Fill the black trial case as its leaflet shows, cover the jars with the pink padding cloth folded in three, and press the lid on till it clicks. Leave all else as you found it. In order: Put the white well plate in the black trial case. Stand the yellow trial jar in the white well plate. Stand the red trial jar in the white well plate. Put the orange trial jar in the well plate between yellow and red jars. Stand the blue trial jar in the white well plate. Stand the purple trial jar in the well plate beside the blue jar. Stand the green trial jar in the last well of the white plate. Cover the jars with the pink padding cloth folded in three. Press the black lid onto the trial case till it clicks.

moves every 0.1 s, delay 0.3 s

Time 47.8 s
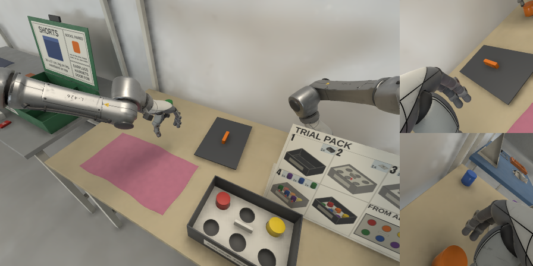C544 R618643378500600501588501452068t512509634i526593636m507593636r489543571e612548318 L470621381500600500431500428068t512491634i526407636m506407636r489457572e388532314 E499544

R500515499t501505500i500495500m500494500
R499517499t501508500i500492500m500491500
R499513499t502510500i500490500m500490500
R499507499t502510500i500490500m500490500
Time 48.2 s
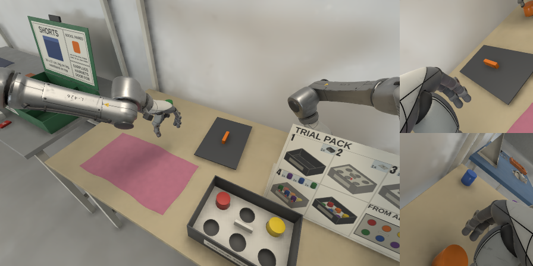C544 R618646378500600499588499452064t512511634i526591636m507591636r489543571e610551319 L470621382500600500431500428068t512491634i526407636m506407636r489457572e388532314 E499544

R499502498t502510500i500494500m500494500
Rt500498500i500494500m500494500
Rt500510498i499493499m500494498r500500499
Rt502524494i499488497m499488496r500500497
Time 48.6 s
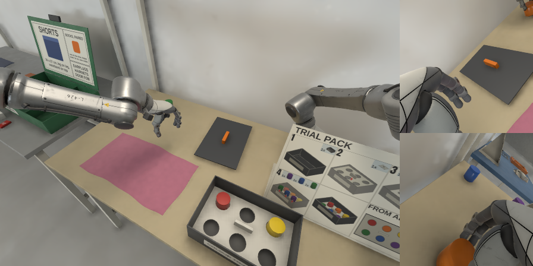C544 R618650378500600499588499452043t514521634i526580636m507580636r489543571e609553319 L470621381500600500431500428068t512491634i526407636m506407636r489457572e388532314 E499544

Rt504537489i498485496m499485494
Rt503535489r500500497
Rt504536489i498482496m500482494r500500497
Rt503536489i498481495r500500497
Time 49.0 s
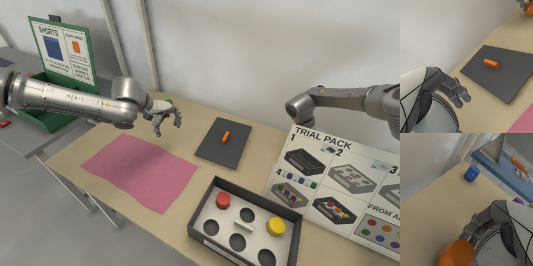C544 R618650378500600500588499452040t514521634i526578635m506577635r489543569e609553319 L470621381500600500431500428068t512491634i526407636m506407636r489457572e388532314 E499544

R499497499t503535489r500500497
R499489499t503533490i498483495m499484494r500501497
R496479500500499500500t502530492i498485496m499485495r500501497
R485473504t502528493i498486497m499487496r500501497
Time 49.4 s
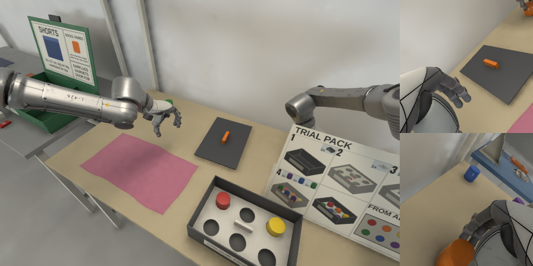C544 R618650378500600500588499452040t514522634i526577636m507577635r489544565e609553319 L470621381500600500431500428068t512491634i526407636m506407636r489457572e388532314 E499544

R473472508500499500500t502527493i498487497m500487496r500501498
R463476511500498500500t502526493m500488496r500501499
R463481512500498500500t502525494i498487497r500502499e474493514
R475489507t502525494
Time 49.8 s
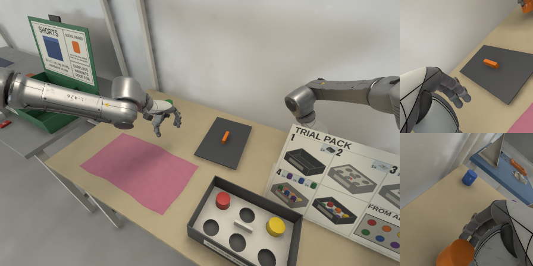C544 R612641380500600500588500453040t514521634i526578635m506577636r489545561e608547320 L470621381500600500431500428068t512491634i526407636m506407636r489457572e387532314 E499544

R490495502t502527493m500487496
Rt502528493i498486497
Rt502529492m500486495
Rt502530492
